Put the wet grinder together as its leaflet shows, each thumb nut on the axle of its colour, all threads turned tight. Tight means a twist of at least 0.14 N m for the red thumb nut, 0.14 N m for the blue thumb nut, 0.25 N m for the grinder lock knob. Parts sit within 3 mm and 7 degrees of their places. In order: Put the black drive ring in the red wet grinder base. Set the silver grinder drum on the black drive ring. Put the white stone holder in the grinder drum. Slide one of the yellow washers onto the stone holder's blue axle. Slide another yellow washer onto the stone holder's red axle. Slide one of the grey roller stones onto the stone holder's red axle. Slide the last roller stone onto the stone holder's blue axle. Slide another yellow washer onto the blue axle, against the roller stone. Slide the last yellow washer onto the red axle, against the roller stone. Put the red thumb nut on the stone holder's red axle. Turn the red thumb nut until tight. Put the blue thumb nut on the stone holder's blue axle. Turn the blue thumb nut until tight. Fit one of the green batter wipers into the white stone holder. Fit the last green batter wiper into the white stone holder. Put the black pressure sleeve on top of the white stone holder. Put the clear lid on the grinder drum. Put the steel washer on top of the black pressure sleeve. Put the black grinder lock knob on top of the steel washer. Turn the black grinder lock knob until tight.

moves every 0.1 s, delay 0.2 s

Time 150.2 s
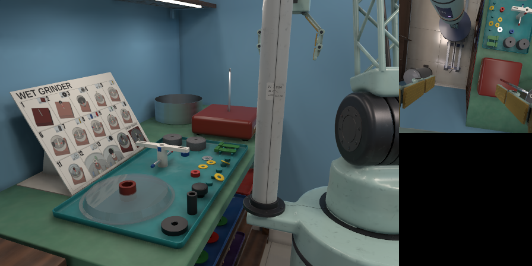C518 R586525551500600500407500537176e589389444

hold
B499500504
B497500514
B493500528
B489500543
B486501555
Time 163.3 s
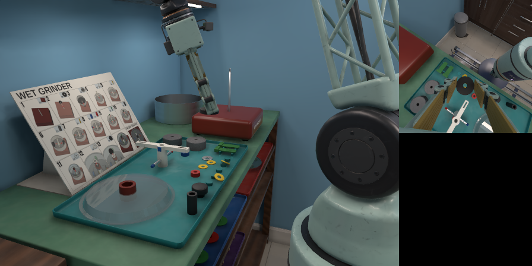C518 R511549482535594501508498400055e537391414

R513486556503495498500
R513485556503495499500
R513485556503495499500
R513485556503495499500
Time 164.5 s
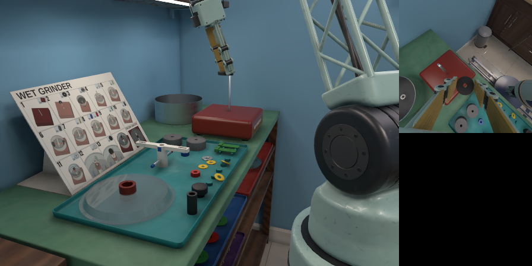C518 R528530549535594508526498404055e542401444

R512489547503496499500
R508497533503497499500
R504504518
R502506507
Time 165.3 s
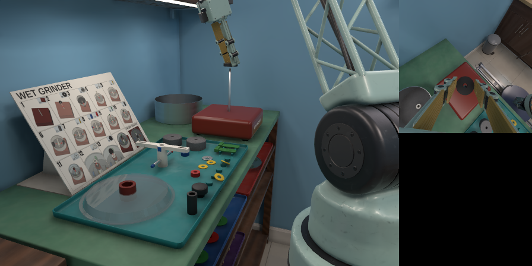C518 R535526575536593513533500406055e542410458

hold
hold
hold
R500505498
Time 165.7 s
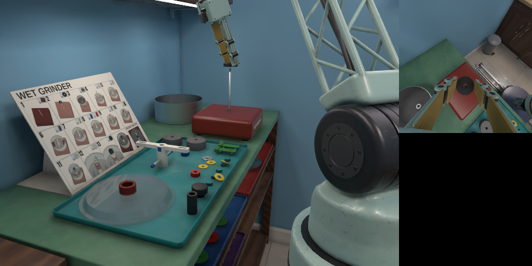C518 R535526575536593513534500406055e542409458

R499512497
R499519498
R500522499
R500528500
R500534500
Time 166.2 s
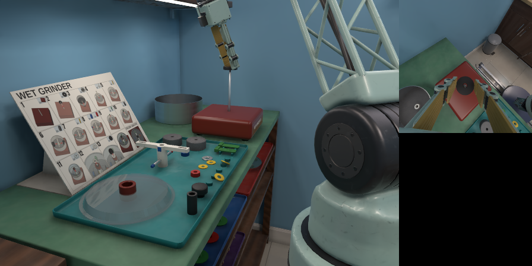C518 R535530574536592513534500406055e542410459

R500540500
R500540500
R500539500
R500540500
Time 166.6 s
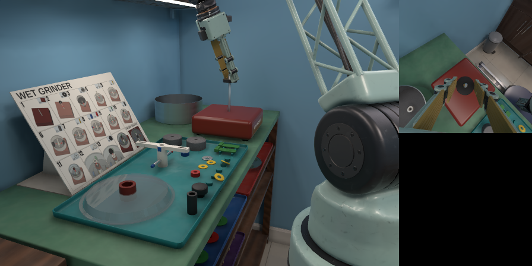C518 R535544574536592513533500406055e540413463

R500539500
R500537500
R500530500
R500522500
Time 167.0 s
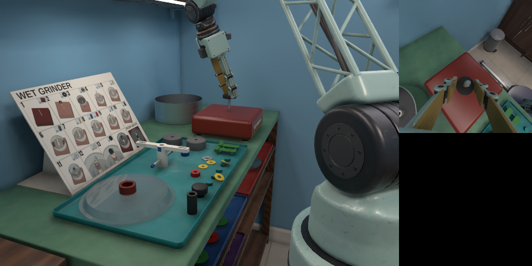C518 R535560574536592513533500406055e538419469

R500516500
R500513500
R501507499
hold
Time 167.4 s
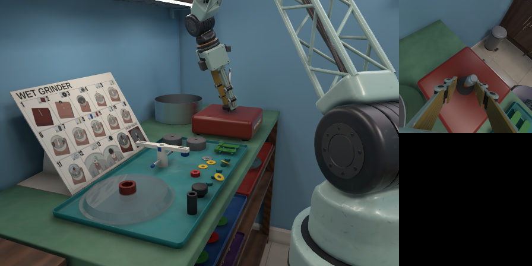C518 R535570574536592513534500406055e536422474

hold
hold
R500500500500500500516
hold
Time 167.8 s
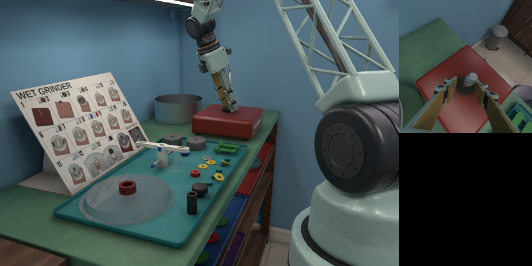C518 R535572574535593513534500406055e536423474

hold
hold
hold
hold
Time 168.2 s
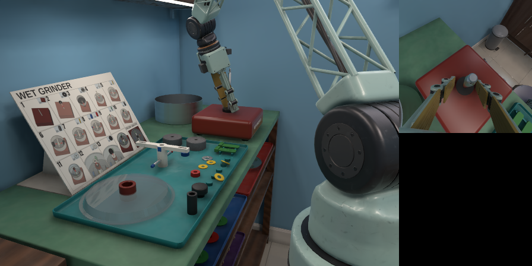C518 R535572574535593513534500406072e537423474

R500487501501501502500
R500472501501503505500
R500455500502505508500
R500448500502506510500
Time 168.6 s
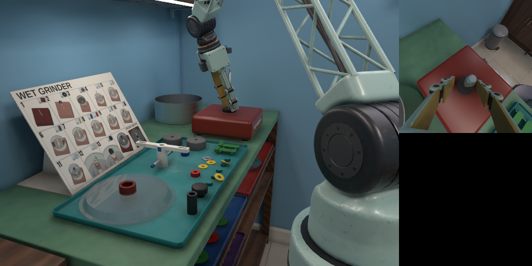C518 R535569574534593514533502406072e537422473

R500442499502507511500
R500440500502507511500
R500441500501507511500
R499443501501507511460
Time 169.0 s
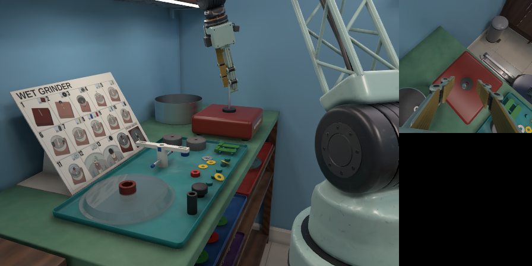C518 R535547574523596515524510403072e545412463

R498451508501507511460
R496462518501506511460
R493481533500507512465
R490497545500507513500
